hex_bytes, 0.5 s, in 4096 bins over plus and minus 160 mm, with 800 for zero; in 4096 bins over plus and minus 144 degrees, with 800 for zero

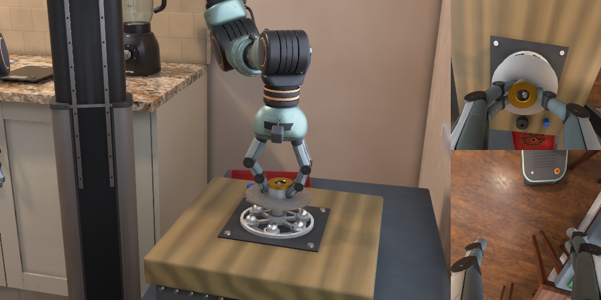R -444 355 865, 0 100 0, 99 0 17, 126, tips 0 -75 146, 12 74 147, -12 74 147. L 95 388 928, 0 100 0, -98 0 21, 27, tips 0 22 145, 12 -22 146, -12 -22 146. Base. Camera 561, 0 33 94, 100 -1 0

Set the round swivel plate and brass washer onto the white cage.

8008008008008008000008008008008008008008008008007FE8048A1800800800E65800800800800800800800800800800800800
